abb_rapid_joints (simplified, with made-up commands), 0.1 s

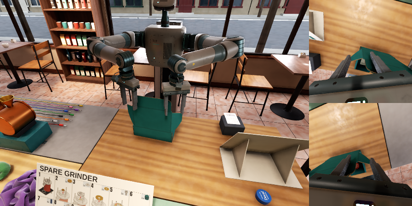R joints 96 16 -93 77 -85 91 85, 685 -45 240, 0 -1 -100, -40 -92 1, 72. L joints 103 33 -103 85 101 -85 -105, 683 205 240, 0 0 -100, 41 -91 0, 74. Torso joints 677. Base. Camera 1369 303 756, -80 -24 -56, -28 96 -1
T_ROB_R: MoveAbsJ [96.1,15.7,-92.5,77.1,-84.5,90.6,84.7], v10, fine, tool0;
T_ROB_R: g_MoveTo 72.3;
T_ROB_L: MoveAbsJ [102.5,32.6,-103.1,85.1,100.9,-84.6,-104.8], v10, fine, tool0;
T_ROB_L: g_MoveTo 73.8;
Set_torso [676.5];
Set_base [0.0,0.0,0.0];

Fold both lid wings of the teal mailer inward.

T_ROB_R: MoveAbsJ [93.6,16.7,-93.5,78.9,-86.4,88.0,86.4], v200, fine, tool0;
T_ROB_R: g_MoveTo 64.3;
T_ROB_L: MoveAbsJ [100.6,33.2,-105.1,86.5,99.4,-81.4,-103.6], v200, fine, tool0;
T_ROB_L: g_MoveTo 67.7;
Set_torso [675.7];
Set_base [0.1,0.1,0.0];
